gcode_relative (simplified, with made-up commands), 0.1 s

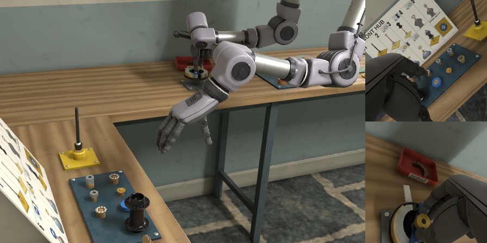R 356 -382 864, -1 0 -100, -45 -89 1, 21, tips 13 29 125, 22 64 126, 5 64 125, -12 43 55, -28 40 51. L 593 425 960, 0 0 -100, -100 0 0, 96, tips 15 12 123, 26 -105 124, 5 -106 125, -16 -106 122, -40 -102 103. Base. Camera 860 1470 1524, -22 -88 -43, -97 22 5

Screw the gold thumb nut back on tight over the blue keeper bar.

T1 G91 G1 X-0.3 Y-0.3 Z0.0 A0.0 B0.0 C0.2 S21.7
T1 M100 (index) 0.0 1.1 0.1
T1 M100 (middle) 0.0 1.1 0.1
